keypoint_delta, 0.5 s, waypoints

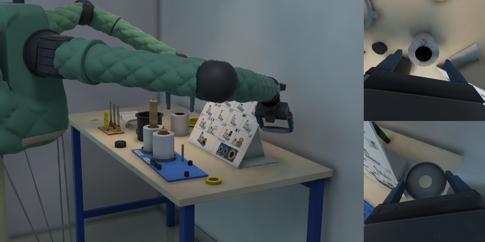R 352 524 2019, 27 78 56, 90 0 -44, 103. L -7 569 2529, 0 100 0, 91 0 -42, 108. Base. Camera 697, 0 24 97, 100 0 0

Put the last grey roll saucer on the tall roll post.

R493380518467512467465513519 L500500500 B500500500
